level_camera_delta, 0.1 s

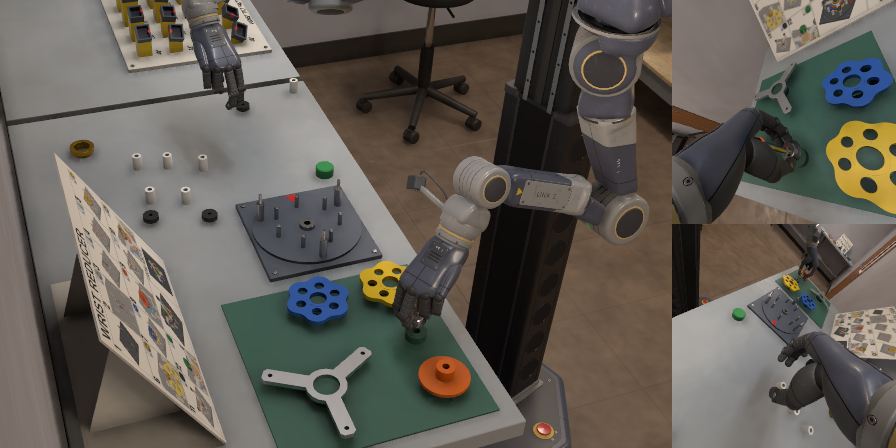R -174 991 1623, 0 100 0, 50 0 -86, 42, tips 15 18 125, 24 75 126, 6 76 126, -10 40 66, -21 40 59. L 169 1071 1112, 0 100 0, 66 0 75, 21, tips 15 -28 124, 24 -65 125, 6 -64 124, -10 -40 60, -21 -40 54. Base. Camera 1125, 2 63 78, 100 -4 0

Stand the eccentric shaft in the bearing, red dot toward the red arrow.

R500500501500500500501t500499500m500500500r500500500l499500500 L478468532500522500485t502488497i499509498m500504499r500500499l500500498 B500500500
